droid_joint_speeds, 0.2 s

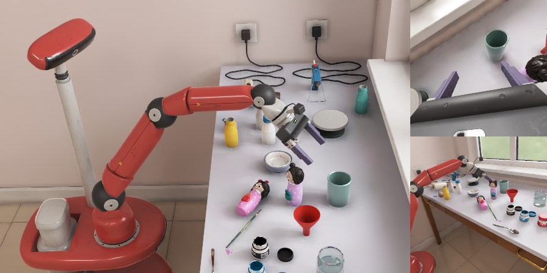R joints -21 33 -47 55 16 54 -170, 755 -91 873, 67 -30 -68, -42 -91 -1, 97. Torso joints 186. Camera 617 -1492 1942, -11 81 -58, 99 7 -8

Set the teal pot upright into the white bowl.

[0.55, 0.30, 0.18, -0.47, 0.21, -0.41, -0.11, 0.12, 0.000]
